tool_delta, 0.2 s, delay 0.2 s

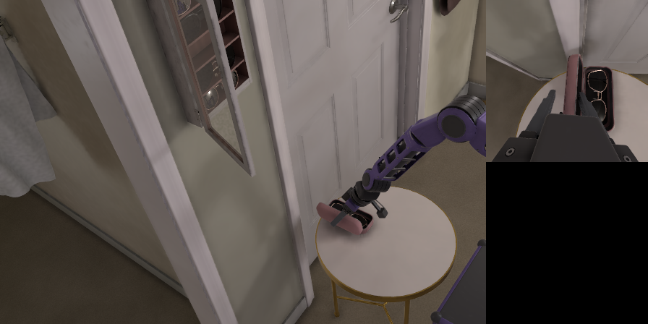R 59 1394 1089, -47 87 18, 63 18 76, 46. Camera 2083, -13 70 70, 98 18 0

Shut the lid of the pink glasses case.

R500500523501501499500
